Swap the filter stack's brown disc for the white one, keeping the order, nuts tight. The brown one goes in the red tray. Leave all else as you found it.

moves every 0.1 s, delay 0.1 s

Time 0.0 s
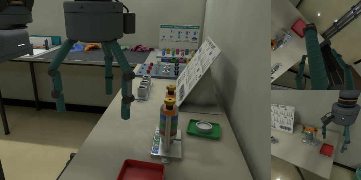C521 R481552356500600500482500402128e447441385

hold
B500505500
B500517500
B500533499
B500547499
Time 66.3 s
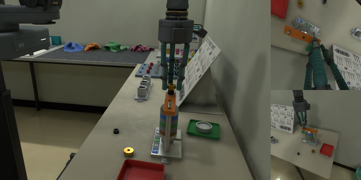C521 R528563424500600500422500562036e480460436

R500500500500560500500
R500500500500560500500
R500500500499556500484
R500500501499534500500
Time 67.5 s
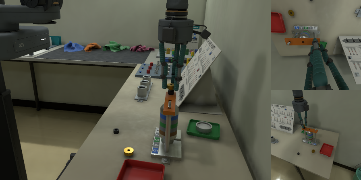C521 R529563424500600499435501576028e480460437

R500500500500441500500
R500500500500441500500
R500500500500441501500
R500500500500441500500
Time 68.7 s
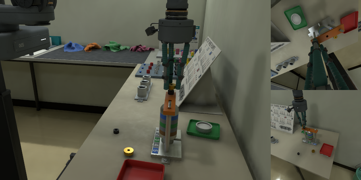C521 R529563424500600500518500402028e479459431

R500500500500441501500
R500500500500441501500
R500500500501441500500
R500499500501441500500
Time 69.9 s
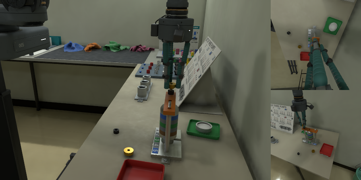C521 R529562424500600499579500562028e478460428

R499493500
R495494502
R489497504
R480500506
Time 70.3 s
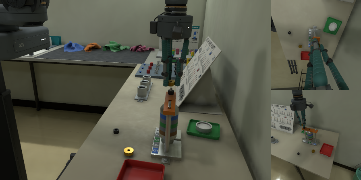C521 R527560424500600499579500562028e477458428

R471503509
R462510511
R457518513
R458528513
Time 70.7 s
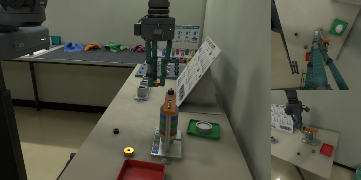C521 R514564428501600499579500562028e471452429

R461535512
R469538509
R478537506
R487536503
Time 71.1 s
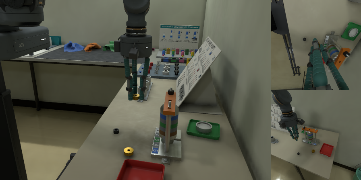C521 R500577433501600499579500562028e471452432

R494534502
R498531501
R500528500
R500524500
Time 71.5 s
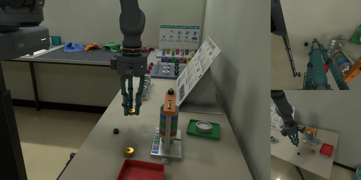C521 R497593434500600500579501562028e478463433

R500521500
R500518500
R499516500
R500513500
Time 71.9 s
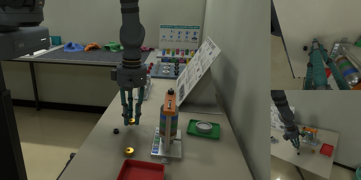C521 R497602434500600500579500562028e483471433

R500509500
R500506500
R500504500
hold
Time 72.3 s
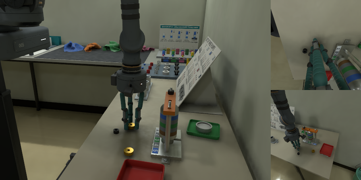C521 R497606434500600500579500562028e484475433

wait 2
R500501500
R500502500
R500500500
hold
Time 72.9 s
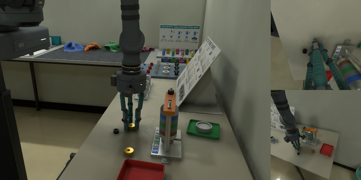C521 R497606434500600500579500562028e485476433

hold
hold
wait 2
R500500500500500500512
hold
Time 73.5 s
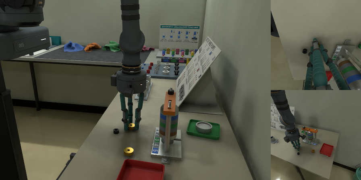C521 R497606434500600500579500562028e485476433

hold
hold
hold
hold
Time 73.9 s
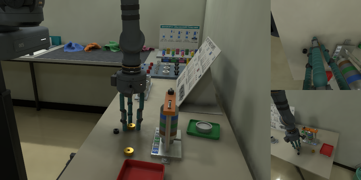C521 R497606434500600500579500562040e485476433

R500499500
R500494500
R500487500
R500476500
R500467500
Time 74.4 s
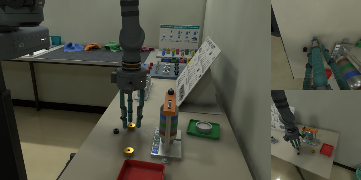C521 R497602434500600500579500562040e484473433

R500460500
R501457500
R506456498500504501500
R513456496500509501500
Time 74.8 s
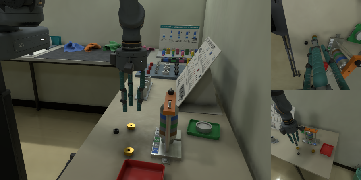C521 R497585434501600500579500561040e476459433

R523456493500517501500
R533459490500525500500
R542466487500532500500
R547474486500535500500
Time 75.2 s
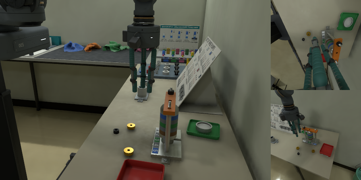C521 R508567430500600500593500536040e469450431

R545485486500534500500
R539495488500530500500
R528502491500522500500
R518507494499514499500
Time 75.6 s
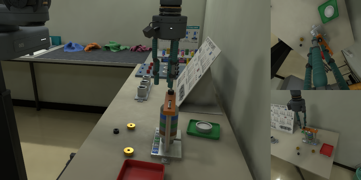C521 R525561425499600500600501491040e475455429

R508513497499507499500
R503516499
R501513500
R500509500500500500474
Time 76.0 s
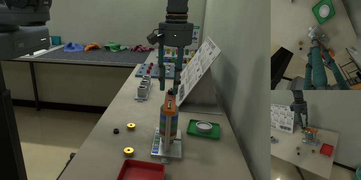C521 R528566424500600500598500482040e480461429

hold
hold
hold
hold
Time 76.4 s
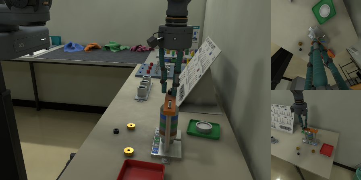C521 R528568424500600500598500481023e480462429

hold
hold
R500500500500499500493
hold
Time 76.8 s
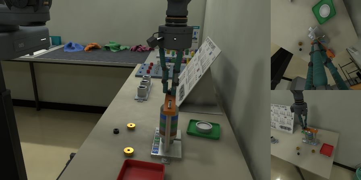C521 R528568424500600500598500482019e480462429

hold
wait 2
R500496500
R500491500
R500484500
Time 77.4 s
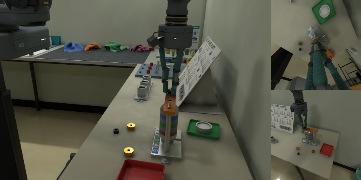C521 R528567424500600500598500482019e480462429

R500480500
R497482503
R494488506
R488499513
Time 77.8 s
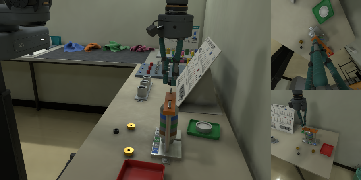C521 R528559425500600500598500482019e478458429

R482510519
R476521525
R472528527
R473533526
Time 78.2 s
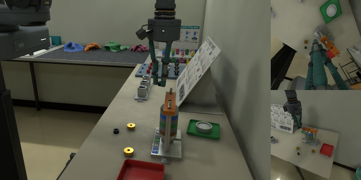C521 R519565433500600500598500482019e475454433

R477535523500501500500
R483536517
R489535511
R494534505
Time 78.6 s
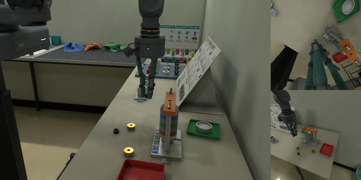C521 R511580442500600499598500482019e478457440

R497533501
R500530500
R500527500
R500524500
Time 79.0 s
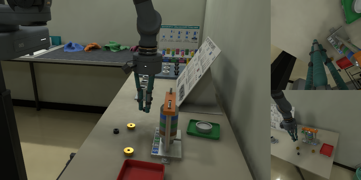C521 R510594443499600500598500482019e484467441

R500521500
R500517499
R500515499
R500512500
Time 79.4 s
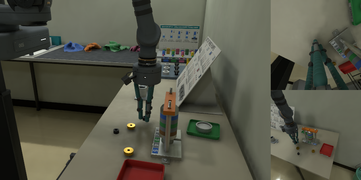C521 R510603443500600500598500482019e488475441

R500509500
R500506500
R500504500
hold
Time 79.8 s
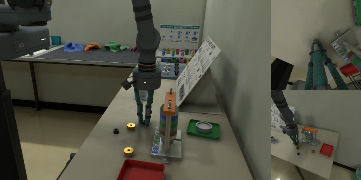C521 R510606443500600500598500482019e489478441

hold
R500501500500500500511
hold
hold
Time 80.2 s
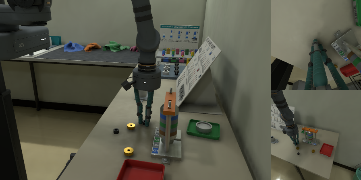C521 R510607443500600500598500482023e489479441

hold
R499499500
R499496500
R500491500
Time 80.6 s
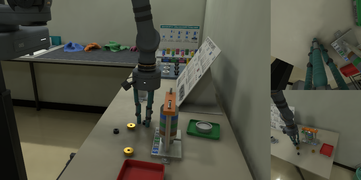C521 R510607443500600500598500482030e489479441

R501483500
R501475500
R500468500
R500464500
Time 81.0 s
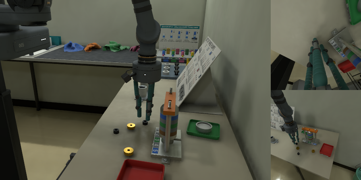C521 R510600443500600500598500482030e487473441

R500463500
R502462499500500501536
R505462494
R508462487
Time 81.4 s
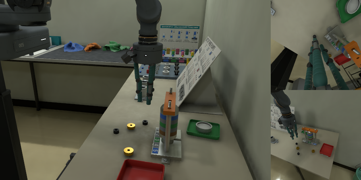C521 R510582442500600500598500482032e480460440

R512463479
R516464471
R520469465500500500500
R521475462
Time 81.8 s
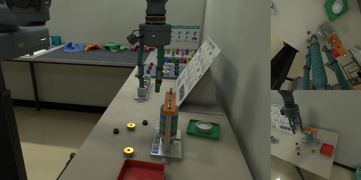C521 R515566433500600500598500482064e474453435

R522484461
R521492462
R518500468
R515504474
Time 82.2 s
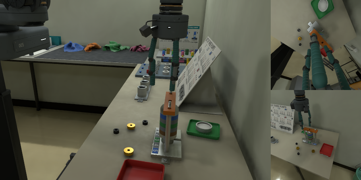C521 R524560417500600500598500482066e475455425

R510507482
R506508489
R503505495
hold
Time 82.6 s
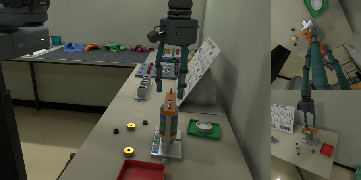C521 R528563410500600500598500482066e478461420

hold
R500500500
R500501500
R500505500
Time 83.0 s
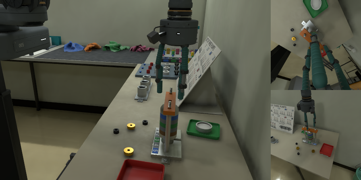C521 R528563410500600500598500482066e478461420

R500510500
R500515500
R500517500
R500514500
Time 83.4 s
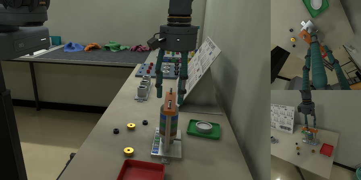C521 R528567410500600500598500482066e479463420

R500508500
R500504500
hold
hold
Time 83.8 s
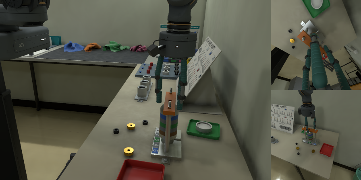C521 R528571410500600500598500482066e480465420

R500500500500500500477
hold
hold
hold
hold
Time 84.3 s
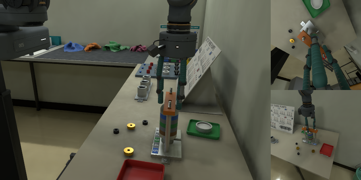C521 R528571410500600500598500482053e480465420

hold
hold
R500500500500500500495
hold
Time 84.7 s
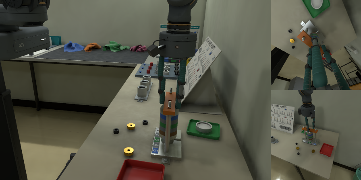C521 R528571410500600500598500482047e480465420

hold
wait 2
R500496500
R500490500
R500482500
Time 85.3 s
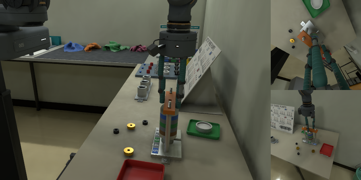C521 R528570410500600500598500482047e480465420

R500476500
R498475501
R495480502
R487492504
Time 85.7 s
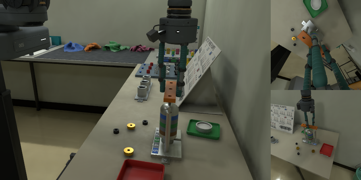C521 R527560410500600500598500482047e477460420

R478503507
R469515509
R462523510
R458528507
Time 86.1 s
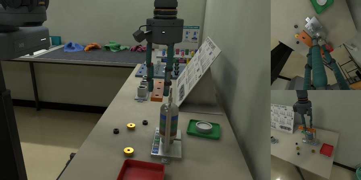C521 R517564413500600499598499482047e473454421

R458529504
R461530497
R464530492
R468530484
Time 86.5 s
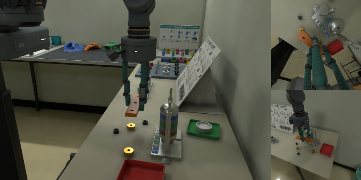C521 R500577414500600499598499482047e470453420

R471530478
R474530471
R477530466
R480529463
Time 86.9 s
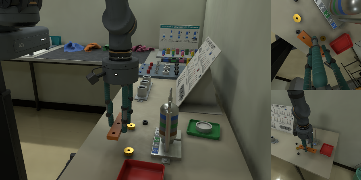C521 R488590403500600500598500482047e472459410

R483526464
R488523471500500500500
R492520479
R496515487
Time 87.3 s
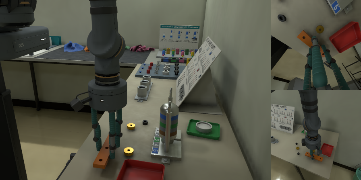C521 R482602389500600500598500482047e472470395

R498511494
R500508498
R500505500
hold
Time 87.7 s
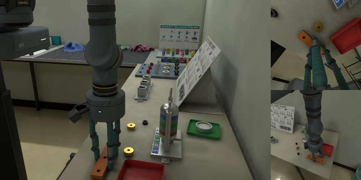C521 R481607387500600500598500482047e472475391

hold
hold
hold
R500501500
R500502500
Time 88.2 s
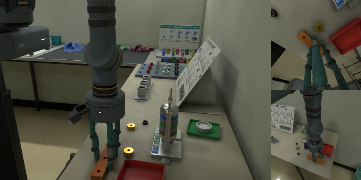C521 R481607387500600500598500482047e472476391

R500500500
hold
hold
hold
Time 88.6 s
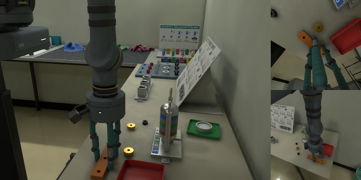C521 R481607387500600500598500482047e472476391

hold
hold
R500500500500500500515
hold
